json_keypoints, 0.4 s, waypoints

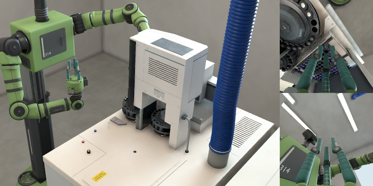R 310 -30 263, 0 0 100, 100 9 0, 28. L 550 250 108, 0 0 -100, -97 26 0, 24. Camera 1555 -1031 1096, -54 65 -53, 76 65 4
{"right": {"points": [310.2, -29.8, 143.0, 286.1, -31.7, 262.9, 333.7, -27.5, 263.1]}, "left": {"points": [550.8, 250.3, 227.6, 529.2, 255.6, 107.7, 571.3, 244.3, 107.5]}}

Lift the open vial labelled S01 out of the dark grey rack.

{"right": {"points": [310.4, -29.9, 143.0, 286.2, -31.7, 262.9, 333.8, -27.5, 263.0]}, "left": {"points": [550.8, 250.4, 216.6, 529.2, 255.6, 96.7, 571.3, 244.3, 96.5]}}
